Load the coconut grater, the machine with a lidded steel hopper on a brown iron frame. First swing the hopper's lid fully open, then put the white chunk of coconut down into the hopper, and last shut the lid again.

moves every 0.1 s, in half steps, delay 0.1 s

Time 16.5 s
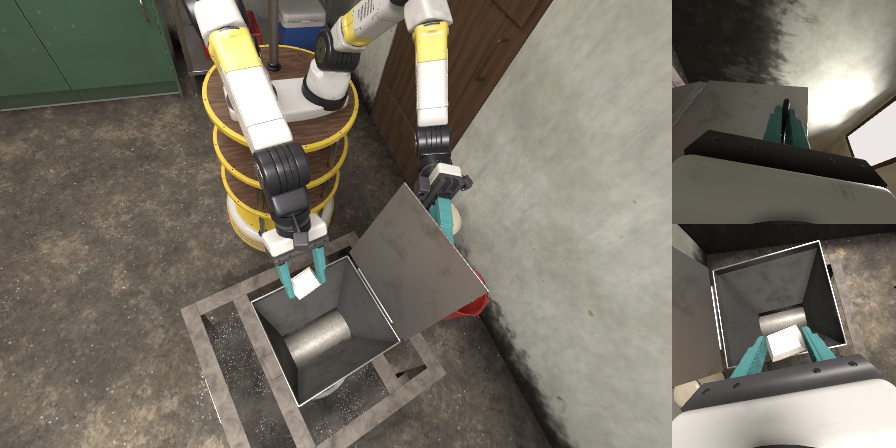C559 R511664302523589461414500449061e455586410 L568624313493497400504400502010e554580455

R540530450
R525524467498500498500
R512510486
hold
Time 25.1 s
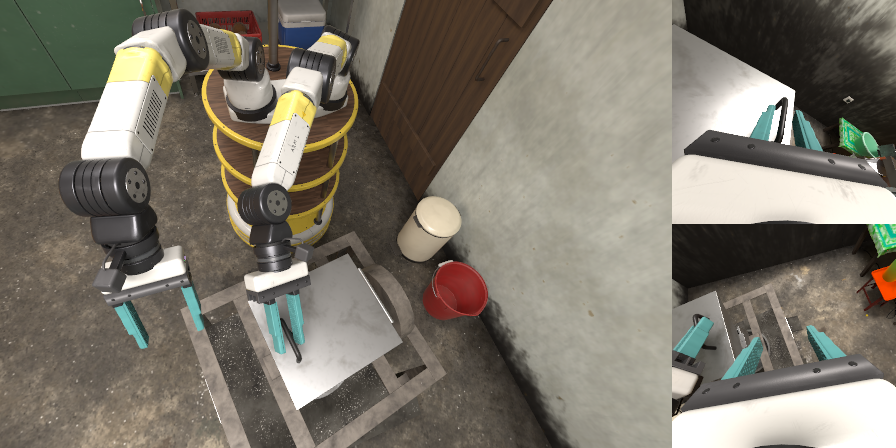C559 R453653276519585451407500464077e436601398 L503664274525554420419466452032e502620416

hold
L501498506
hold
hold
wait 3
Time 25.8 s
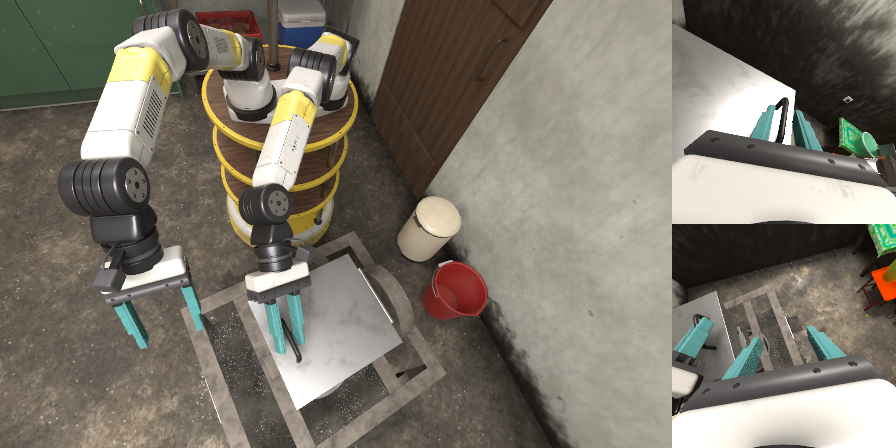C559 R453652276519585451407500464077e436601398 L503664274525554420419466452032e502619416

L503500506
hold
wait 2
L495486519
L490474536500500500540
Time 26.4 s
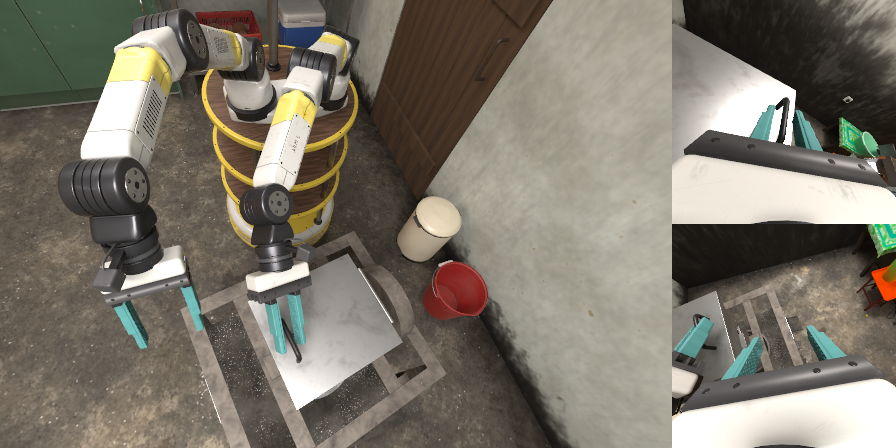C559 R453652276519585451407500464077e436601398 L503665274525554420419466452032e502619416

L486462557500500500540
L482456570500500500540
L480452574500500500540
L482454570500500500540
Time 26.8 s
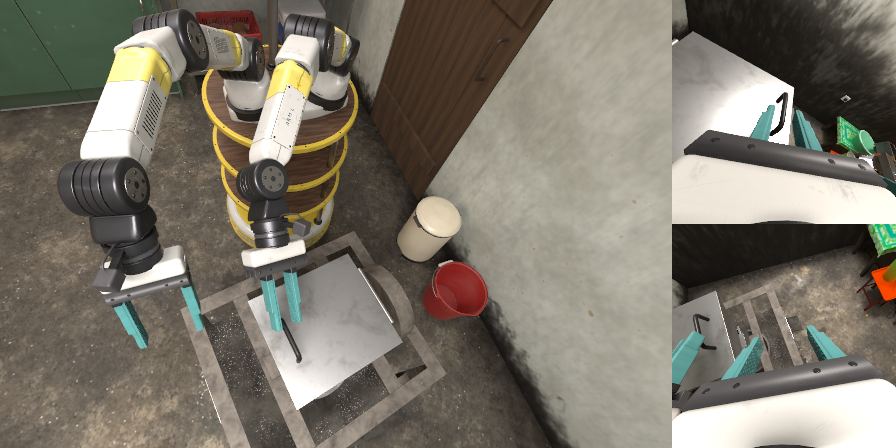C559 R453652276519585451407500464077e436601398 L500657285525554419419466452032e499603426

L485464555500498500533
L490476538502498500500
L496488521
hold
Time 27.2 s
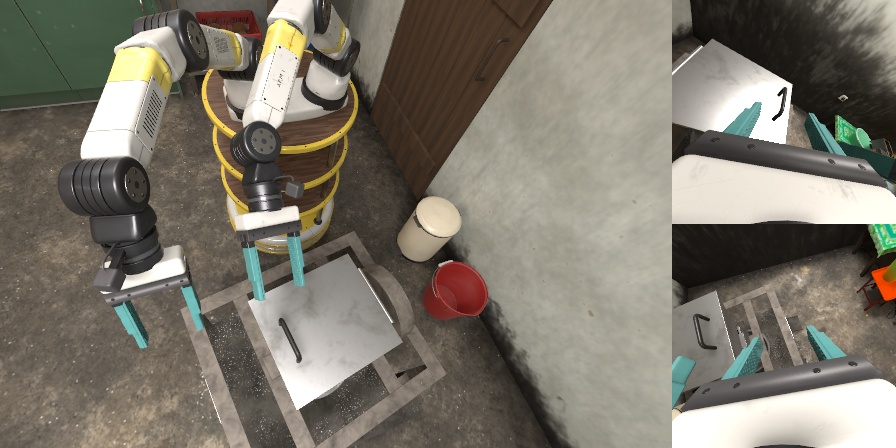C559 R453652276519585451407500464077e436601398 L497650297525554420419466452075e495592437

L501498504
hold
hold
hold
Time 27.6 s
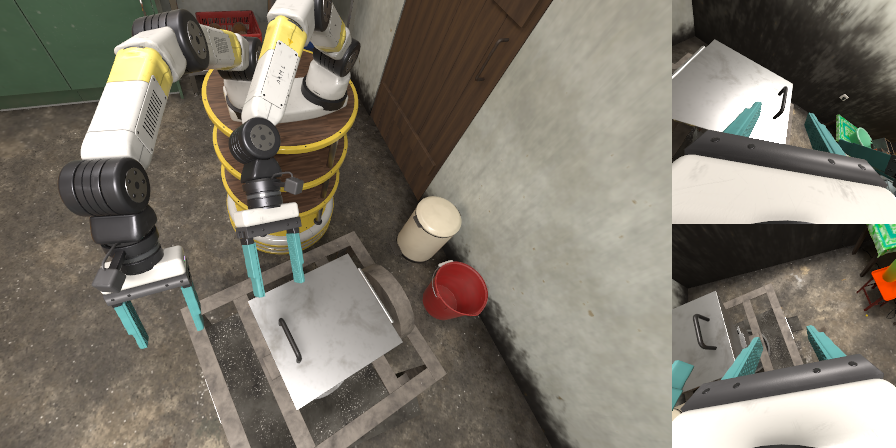C559 R453653276519585451407500464077e436601398 L496649298525554420419466452075e495591437

hold
hold
hold
hold
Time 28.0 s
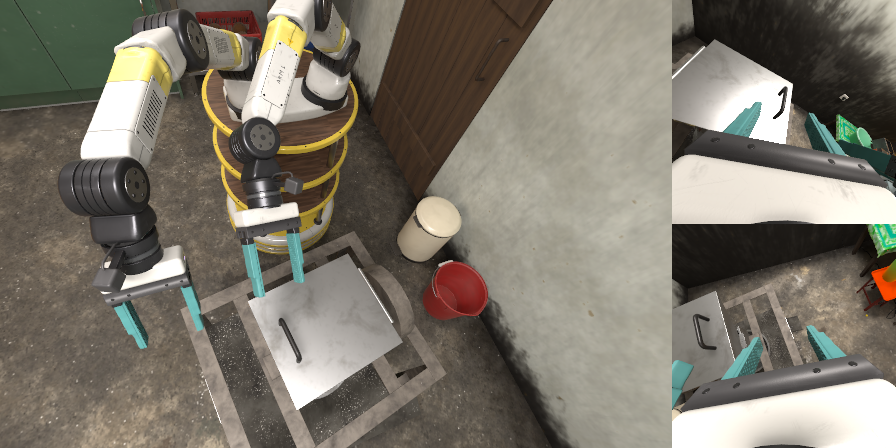C559 R453652276519585451407500464077e436601398 L496649298525554420419466452075e495591437

done
